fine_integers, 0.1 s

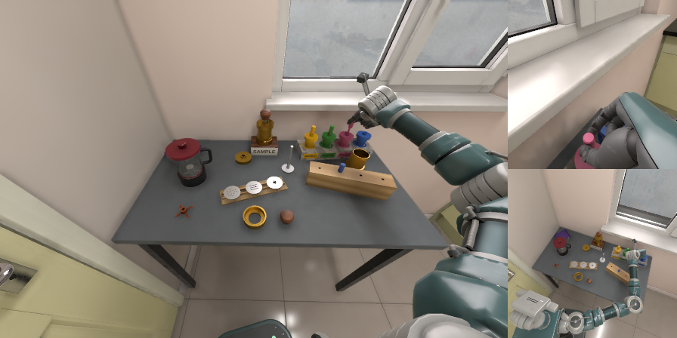R 665 -566 166, 61 6 -79, 11 -99 1, 4, tips 15 34 124, 16 61 125, 7 44 64, -10 43 57, -22 42 51. Base. Head -13 44. Camera 133 -24 516, 70 -16 -70, -22 -97 0
66501,-56634,16646,-29436,-1722,-10109,405,1533,3367,12397,1551,6093,12481,675,4449,6360,-977,4276,5679,-2205,4181,5132,0,0,0,-2260,7687

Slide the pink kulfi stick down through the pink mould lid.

66544,-56637,14432,-29435,-1735,-10125,0,1733,4567,11997,1751,4893,12081,670,4425,6392,-983,4284,5715,-2170,4180,5168,13,-3,3,-2257,7687
